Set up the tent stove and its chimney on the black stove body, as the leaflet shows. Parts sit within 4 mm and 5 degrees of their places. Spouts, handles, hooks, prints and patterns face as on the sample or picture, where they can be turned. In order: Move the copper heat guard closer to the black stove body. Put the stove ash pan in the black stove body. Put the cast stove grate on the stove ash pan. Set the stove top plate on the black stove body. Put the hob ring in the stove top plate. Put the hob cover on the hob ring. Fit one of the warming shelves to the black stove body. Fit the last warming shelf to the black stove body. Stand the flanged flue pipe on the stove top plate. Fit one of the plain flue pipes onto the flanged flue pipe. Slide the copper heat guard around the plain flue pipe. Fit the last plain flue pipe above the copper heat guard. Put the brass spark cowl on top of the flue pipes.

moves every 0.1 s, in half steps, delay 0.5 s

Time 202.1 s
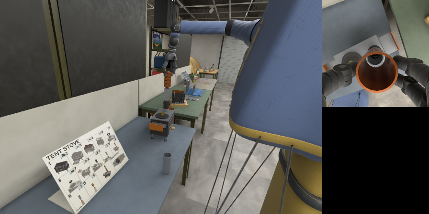C520 R519547589490599511572500570049t500464676i515536678m485535678e635453578

R500502494502500500500
R502502494502500502500
R502502494
R502504496
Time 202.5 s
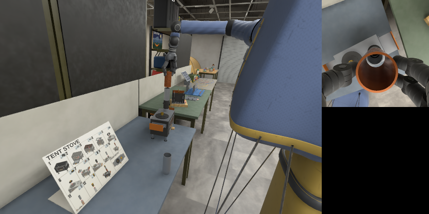C520 R519546589490599511572500570049t500464676i515536678m485535678e635453578

R500506496
R500506496
R500506496
R502504496
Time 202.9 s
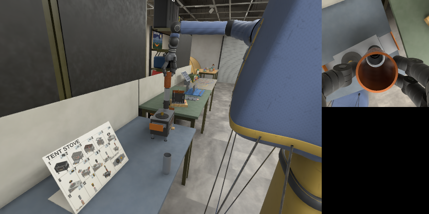C520 R519548589489599511572500570049t500464676i515536678m485535678e636454578

R502504496
R502504496
hold
R500498496
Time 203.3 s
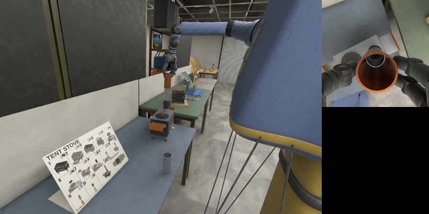C520 R519550589489599511572500570049t500464676i515536678m485535678e635454578

R500496496
hold
hold
hold
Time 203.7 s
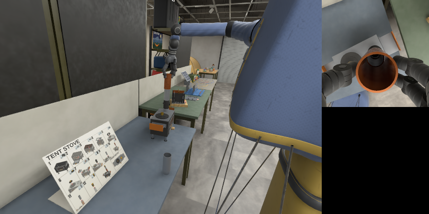C520 R519552589489599512572500570049t500464676i515536678m485535678e635455578

R502512496
R502530496e496508502
R502544496e494510502
R500546498
R500550496
R502550496
